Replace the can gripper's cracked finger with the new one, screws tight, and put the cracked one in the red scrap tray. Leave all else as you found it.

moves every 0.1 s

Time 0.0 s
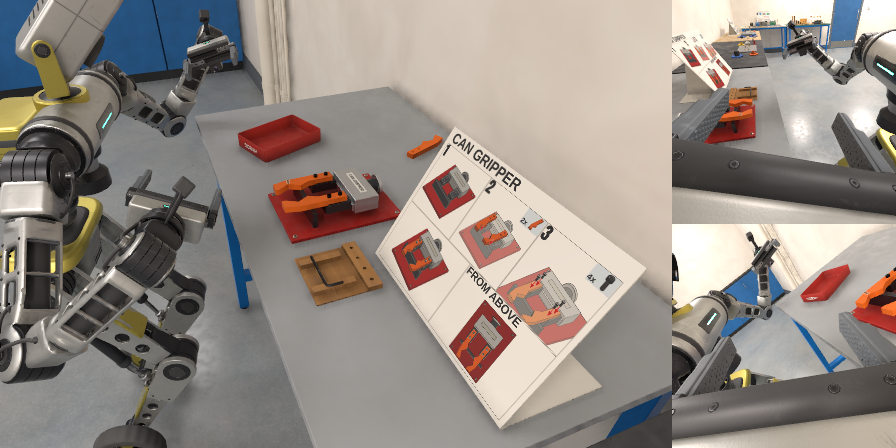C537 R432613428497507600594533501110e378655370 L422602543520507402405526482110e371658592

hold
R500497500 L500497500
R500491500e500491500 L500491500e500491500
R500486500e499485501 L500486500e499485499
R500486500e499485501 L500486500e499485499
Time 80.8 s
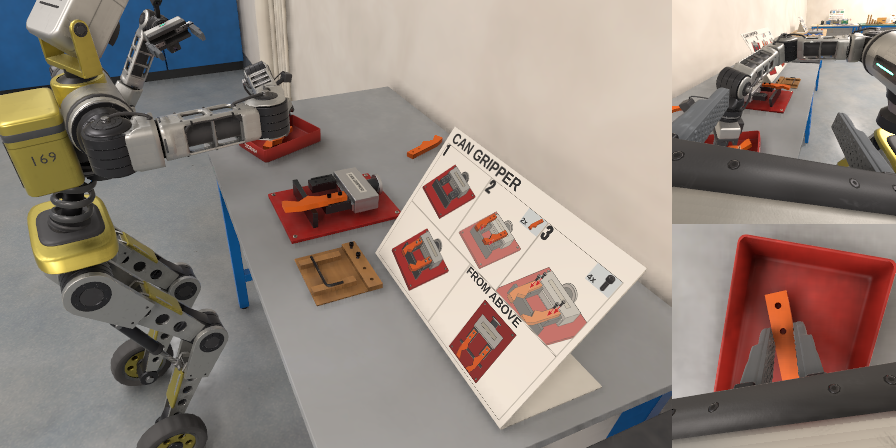C537 R460659571518591538591500458021e464604479 L399597571559507419421526445110e332652594

R500507501
hold
R500501500
hold
hold
R500500499500500500515
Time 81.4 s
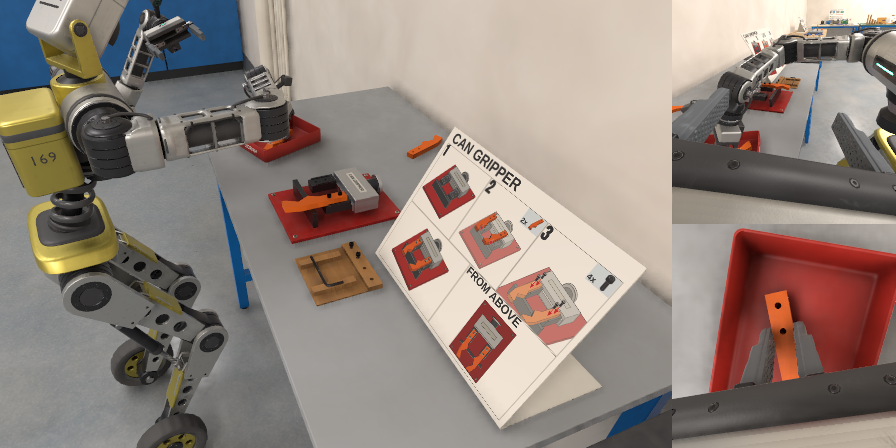C537 R460661571518591538591500458021e464605479 L399597571559507419421526445110e332652594

hold
R500500500
hold
R500498500
R500493500
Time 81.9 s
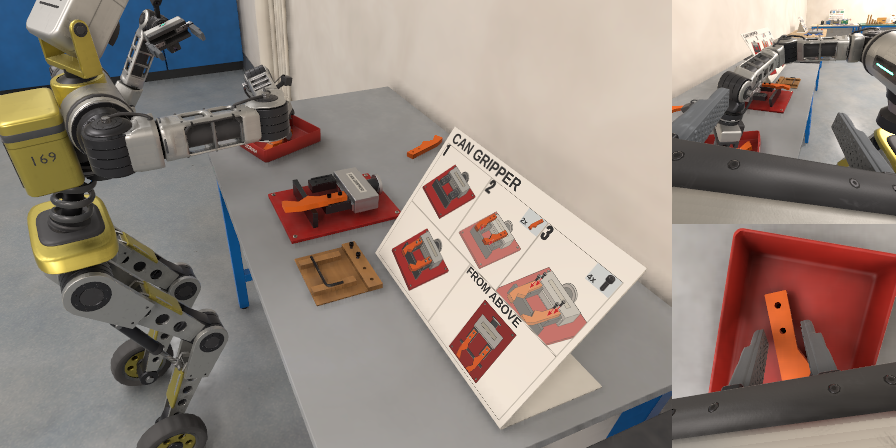C537 R460661571518591538591500458036e464605479 L399597571559507419421526445110e332652594

R500484500
R500473500
R500462500
R499454500
R500449500
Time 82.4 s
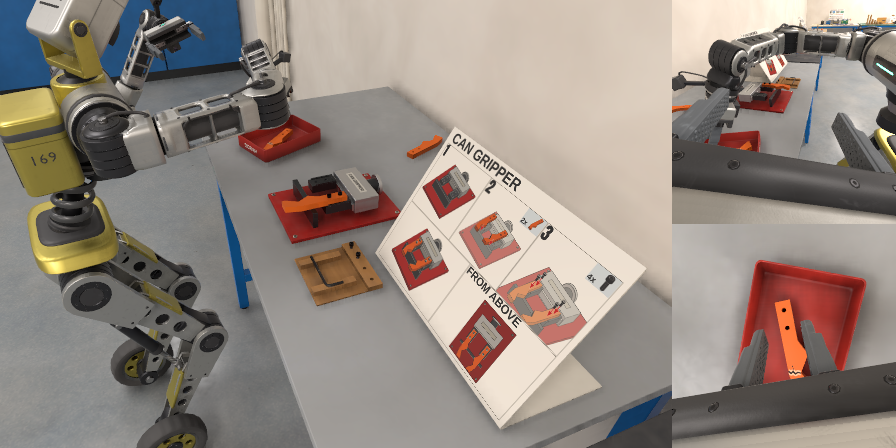C537 R460642571518591539591500458036e464597479 L399597571559507419421526445110e332652594

R500448500
R500460500
R500481500
hold
hold
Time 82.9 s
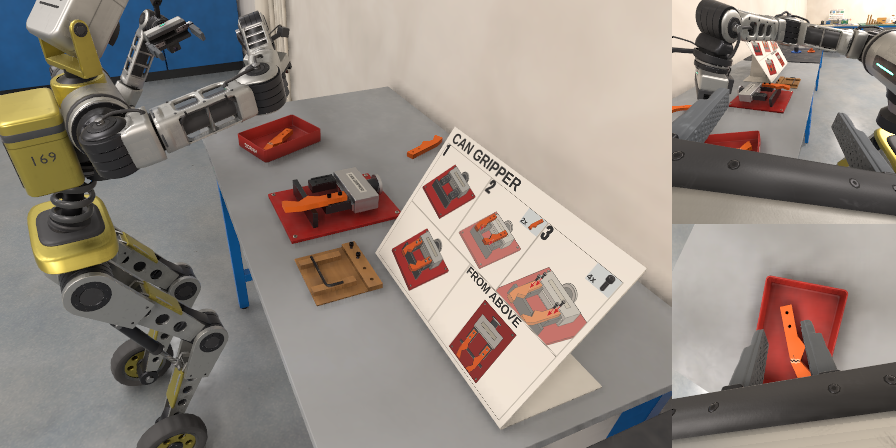C537 R460629571518591538591500458036e463590479 L399597571559507419421526445110e332653594

hold
L495486508
R500500500 L490470516
L486459522
L485454525
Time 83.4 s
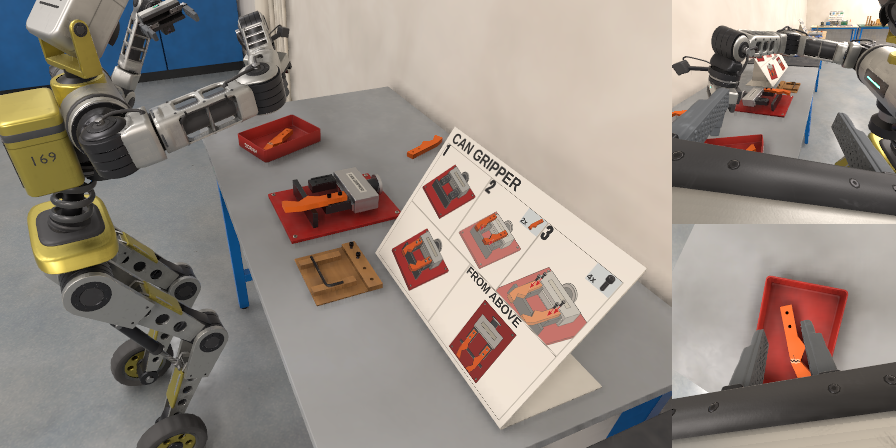C537 R460629571518591538591500458036e463590479 L395583578559507419421526445110e332644600

L484451527
L484451526
L486458522
L489468517
L494483510
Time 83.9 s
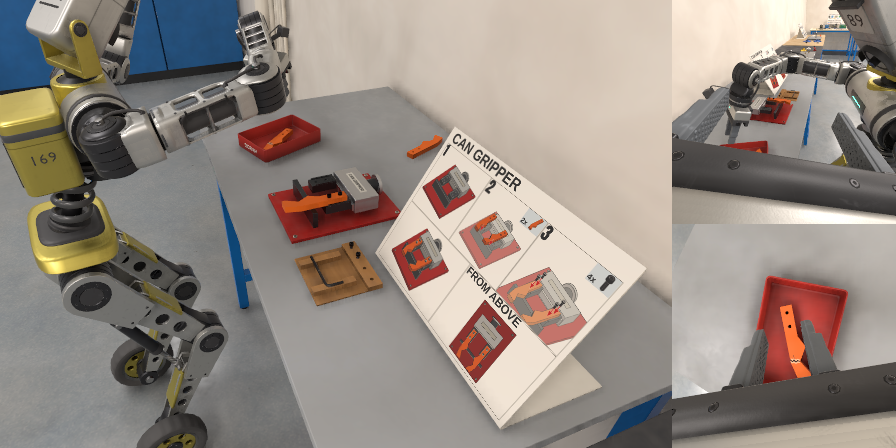C537 R460629571518591538591500458036e463590479 L387562590559507419421526445110e331623610

hold
hold
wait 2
L500500500
B500500496
B501500490
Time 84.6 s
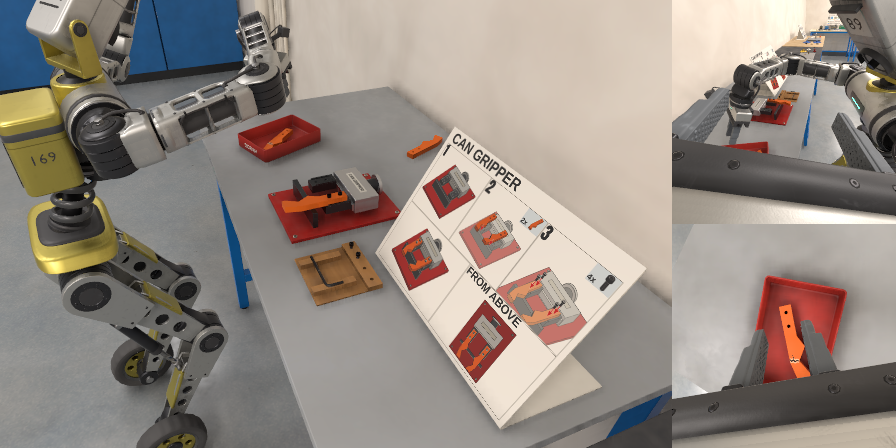C537 R460629570518591538590500457036e463590479 L388562590558507419420526445110e332622610

R500500500 B503500482
B504500475
L501500500 B504500468
B505500461
R500500499 B506500455
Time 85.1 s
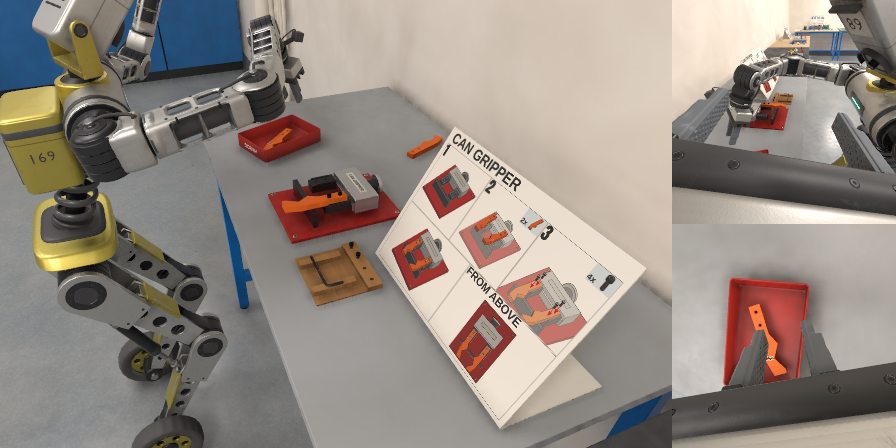C537 R471629559522591536585500447036e463590470 L402562587549507413415526455110e346621613

L501500500 B507499449
L501500499 B508499443
R501500499 B509500437
B509500433
B509499429
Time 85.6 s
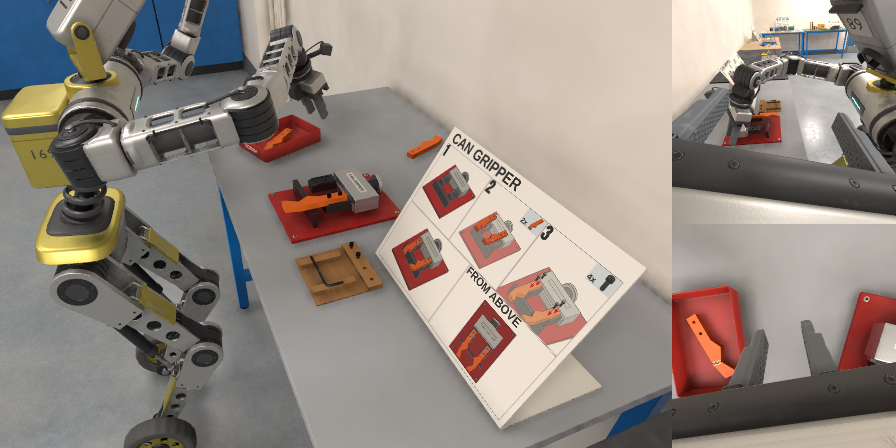C537 R490629533530591530571500429036e461590449 L428562576528507404407526475110e378621615

B510499425
B511499421
L501500500 B511499418
B511499417
B511499416
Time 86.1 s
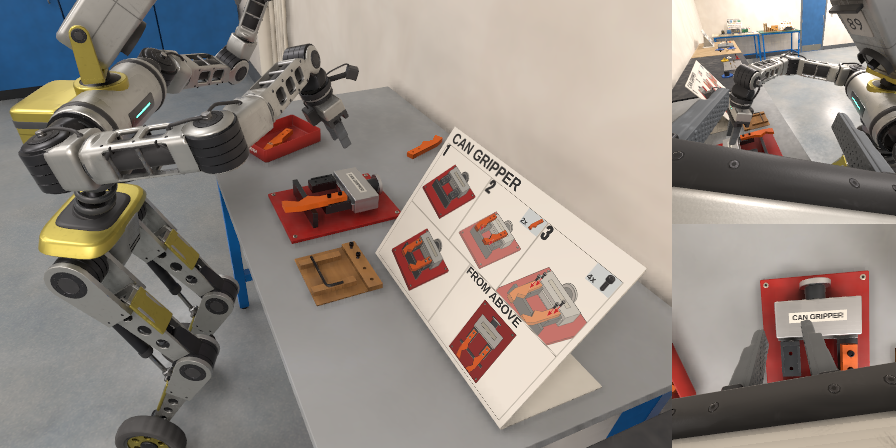C537 R504629494538591520547500412036e452590422 L458562553498507400403526504110e421621606

B512499415
B512500414
R500500499 B512500415
B511499416
B511499418
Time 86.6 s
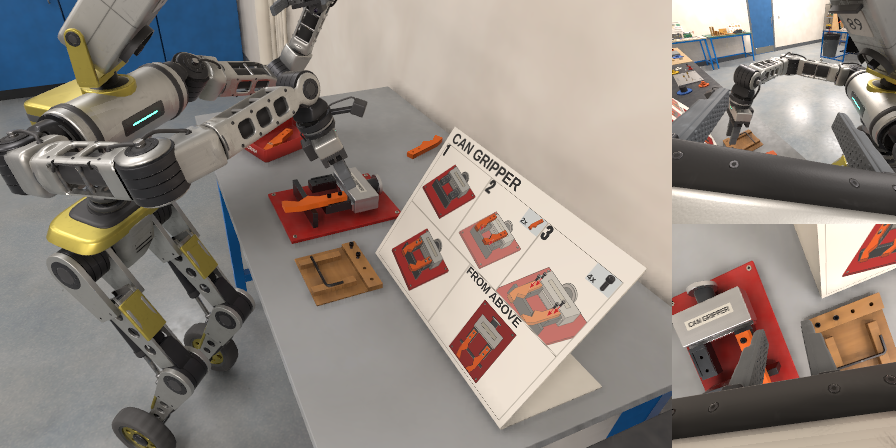C537 R505629451542591507517500401036e433590399 L480562522467507406410526534110e462621582

B511499421
B510499424
R500500501 B510499428
B509499432
B509500436
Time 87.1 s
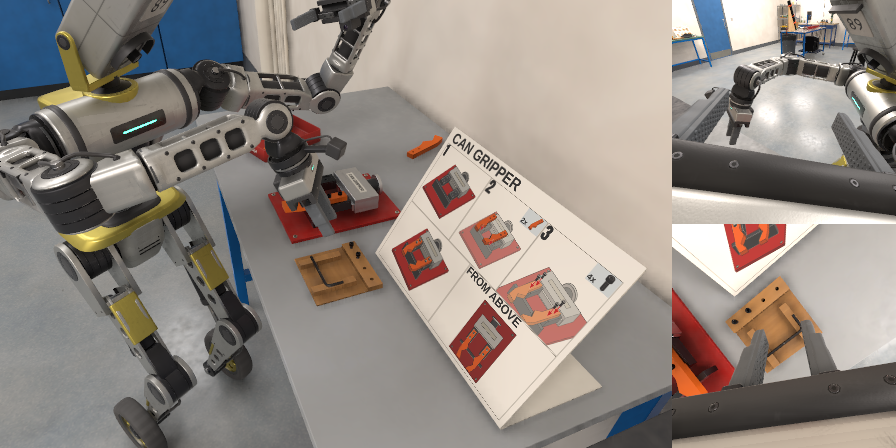C537 R495629415542591496490500401036e412590384 L490562489443507418422526557110e490621552

B508500441
L500500501 B507500447
B506499454
B505500460
R501500501 B505500466
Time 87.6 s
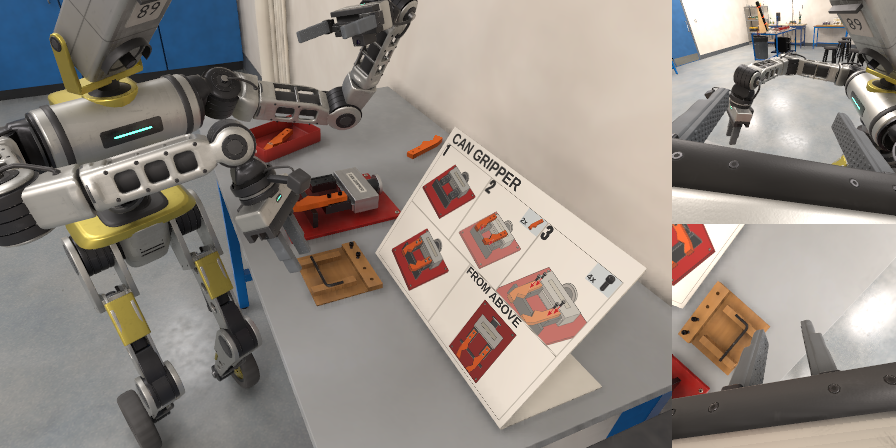C537 R485629395541591489473500404036e395590377 L492562469430507429433526569110e503621528

B504500473
B503500481
L500500501 B501500488
L500500502
R500500501
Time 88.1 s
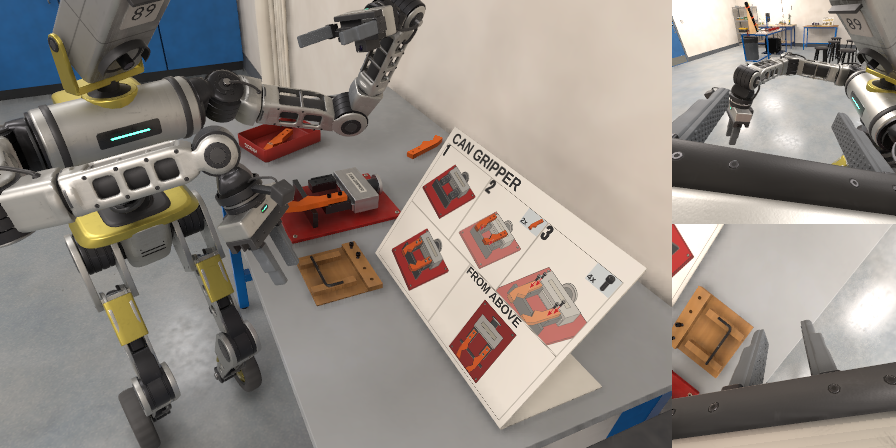C537 R480629388540591486467500406036e389590376 L492562462425507434437526573110e507622519

hold
hold
hold
L500499500500500500460
L500499500500500500460
L500499500500500500460
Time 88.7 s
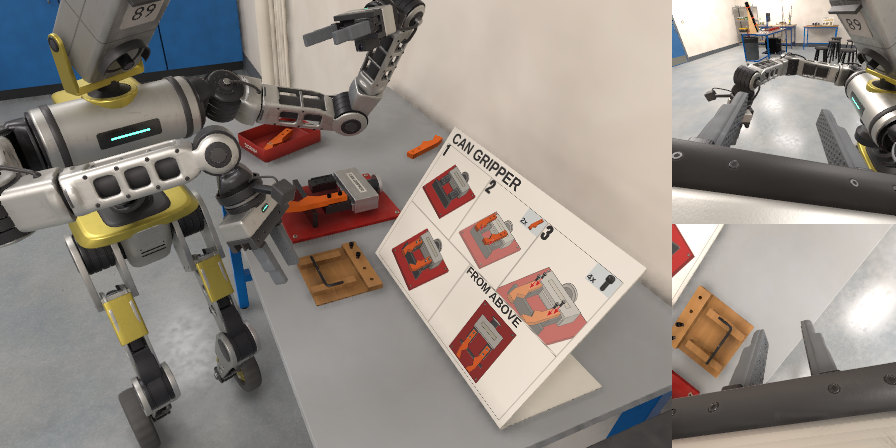C537 R480629388540591486467500406036e389590376 L492561462426507434437526573070e507621520

L500500500500500500475
hold
hold
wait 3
L501500498499499500500
L503499495498497499500
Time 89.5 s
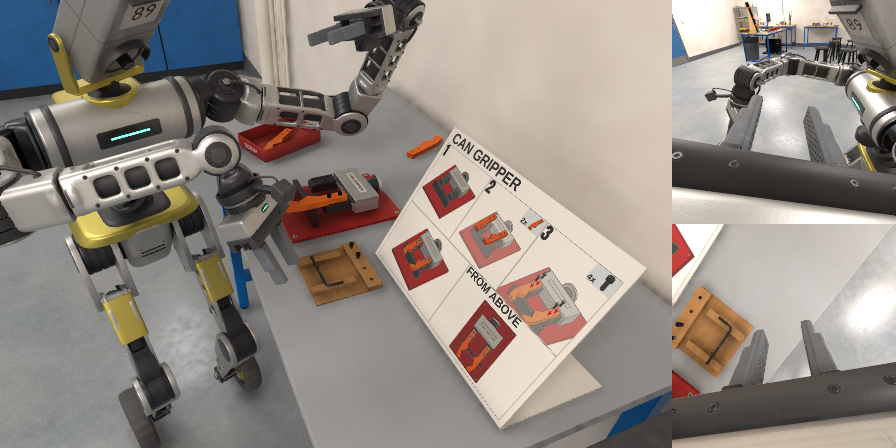C537 R480629388540591486467500406036e389590376 L492561462426507434437526573045e507621520

L505498492497496499500
L507497488496494499500
L510498485495491498500e500498503
L513497482494489496500e499499505
L516496480493488495500e499500504
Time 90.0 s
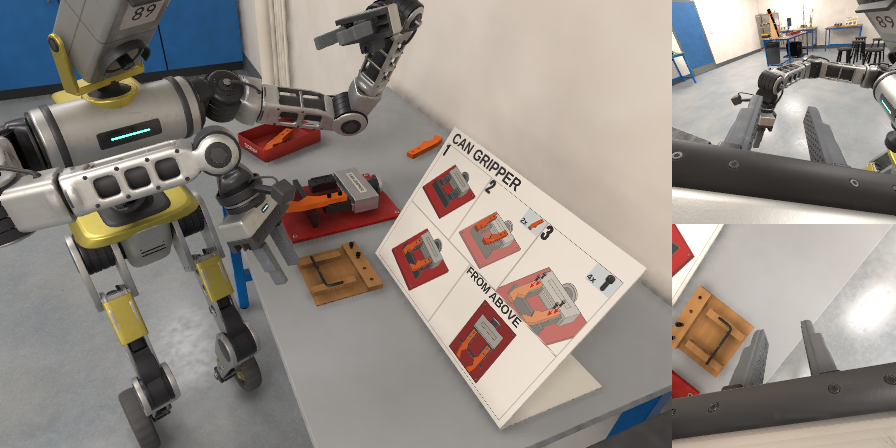C537 R480629388540591486467500406036e389590376 L496560456434504425430533563045e507621520

L520496478492486494500e499501503
L523496477491483492500e499501503
L526495477490482490500e499500503
L529495477489480487500e499500504
L533494478488478485500e499501504
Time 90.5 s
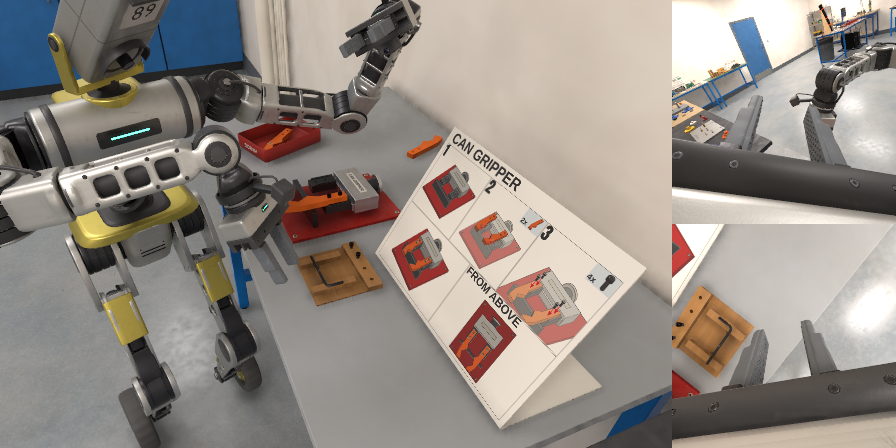C537 R480629388540591486467500406036e389590376 L509558442462497408422555530045e506621521

L535493480488477482500e499501503
L537490484488476479500e499500503
L537488487488474475500e499499504
L536486491488473472500e498500507
L533483496488473468500e498500506
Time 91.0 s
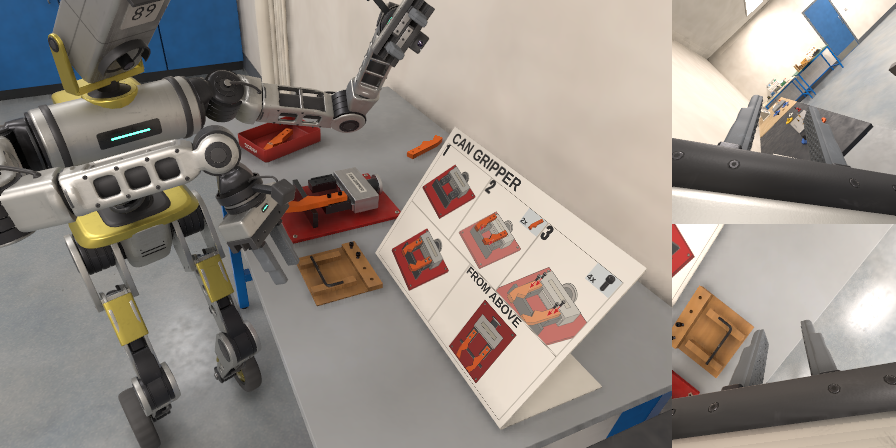C537 R480629388540591486467500406036e389590376 L529552434502483402450585484045e506621523

L529480501489472465500e498501506
L523477505490471461500e498500507
L515475508490471458500e499498505
L507472511491470454500e499498505
L499472513493468451500e499497505
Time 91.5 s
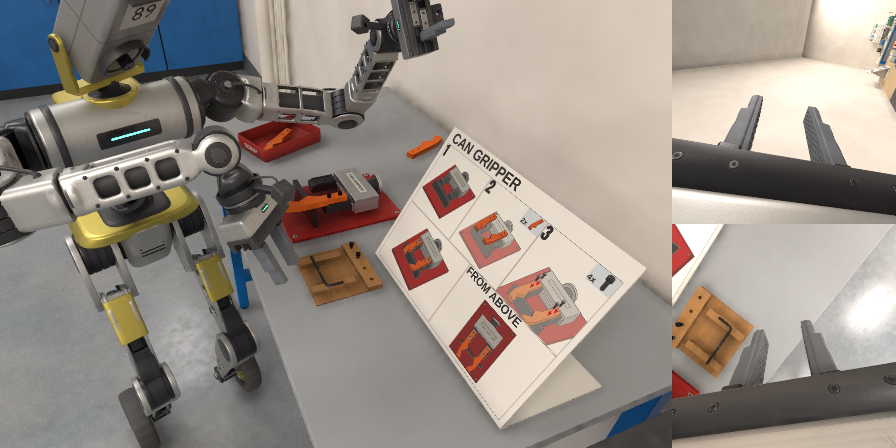C537 R480629388540591486467500406036e389590376 L539540437527452417535586462045e505621526

L491473514494466447500e499496506
L483477514496463443500
L480482511498461441500
L479488508501459441500
L480496505502458441500
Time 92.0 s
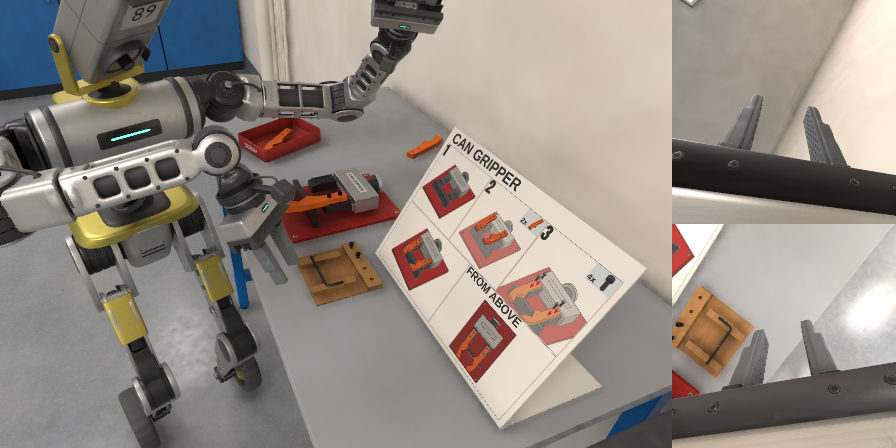C537 R480629388540591486467500406036e389590376 L531529443510425435599503512045e505617529

L484504501503458442500e499489507
L490510497504459443500e499485508
L495515496505460444500e498487509
L500522494506461444500e498489508
L505529494507463444500e498488508
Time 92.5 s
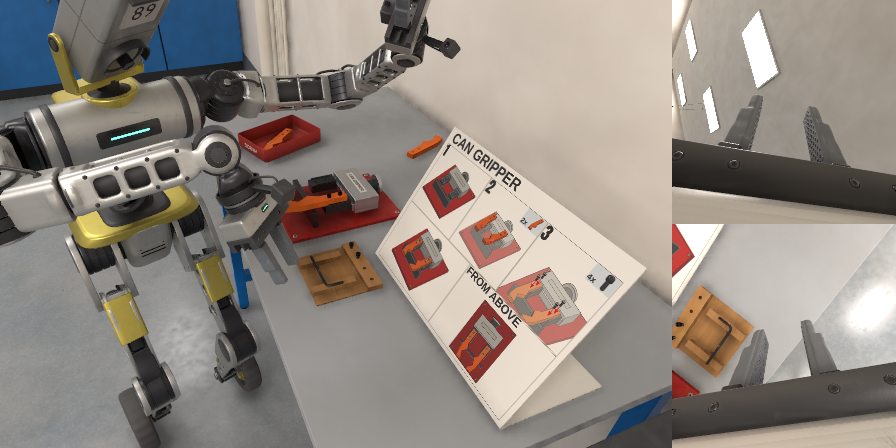C537 R480629388540591486467500406036e389590376 L526535442484435426521424562045e504611534

L510534495508466444500e497487510
L515539497510470444500e496488510
L520543500513473445500e496489510
L525547505515477446500e496491510
L528550510517481448500e496492510
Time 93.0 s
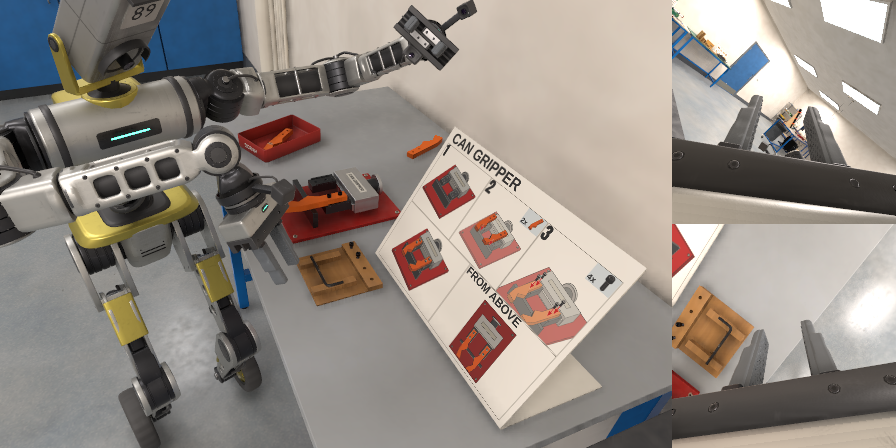C537 R480629388540591486467500406036e389590376 L535556441481473406419450531045e502605539

L531553516519484450500e495492510
L534554522522488452500e494493510
L535555530524492456500
L535555537526495460500
L534556543528497464500
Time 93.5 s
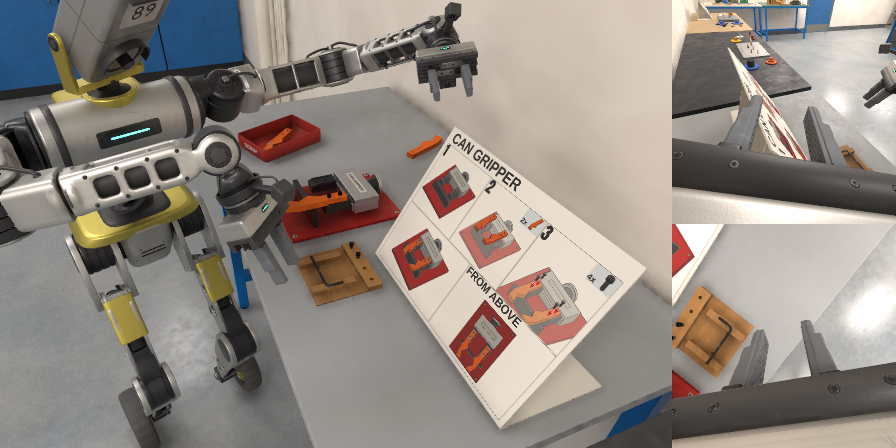C537 R480629388540591486467500406036e389590376 L553585455498524403403525508045e499601544

L532554550529500469500e494495510
L529554556530502474500e494497509
L525553562531503479500e494498510
L519551567531504484500e494498510
L514549572531505488500e493498510
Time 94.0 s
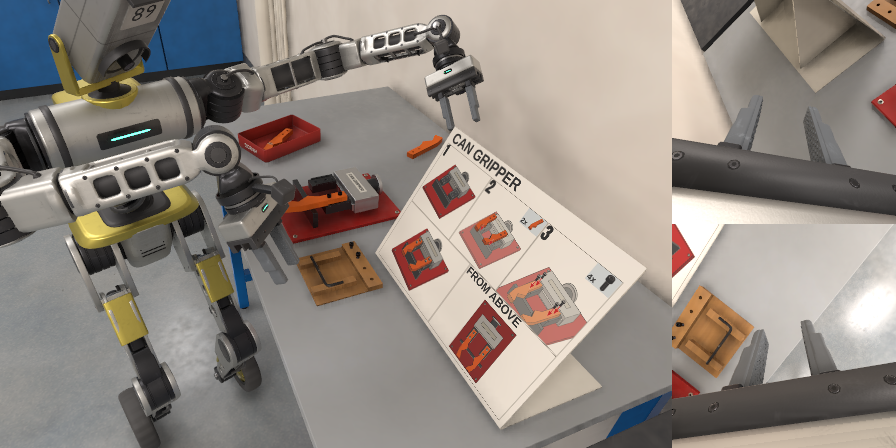C537 R480629388540591486467500406036e389590376 L568614486516568429424555535045e495599550

L508549576532506493500e492498509
L501546578531505498500e493497509
L494541576528504502500e491498510
L490534570524503504500e492498509
L487528561521503506500e495498506
